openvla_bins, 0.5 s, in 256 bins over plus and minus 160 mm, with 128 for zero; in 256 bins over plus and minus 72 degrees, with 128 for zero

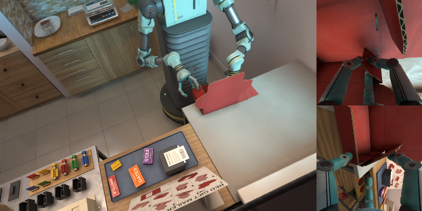R 218 -94 1165, 51 86 -3, -45 24 -86, 90, tips 0 -53 147, 47 30 146, -44 25 147. L 457 -62 1155, 14 80 59, 80 -44 40, 0, tips 0 6 143, 4 -7 146, -5 -6 145. Base. Camera 1802, -16 -55 -82

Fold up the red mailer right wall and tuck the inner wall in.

138 134 131 118 97 111 110 128 136 127 117 123 127 136 124 127 128 128 128 128 128 128 56 128 128 128 128 128 128 128 128 128 128 128 128
